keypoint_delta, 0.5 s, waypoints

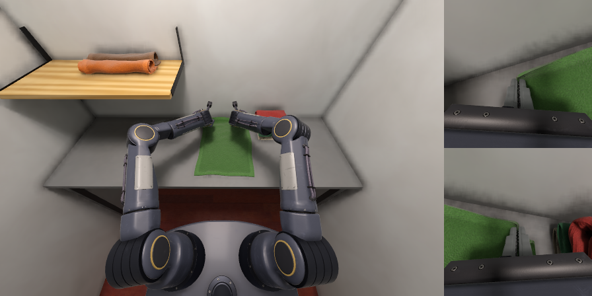R 127 643 722, 24 67 70, 91 -41 7, 3. L -115 643 722, -13 69 71, 90 39 -20, 2. Base. Head 0 52. Camera 1468, 0 79 61, 100 0 0

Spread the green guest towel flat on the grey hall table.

R502495512482508497517492500 L499495509517508497483493505 B500500500 E501499
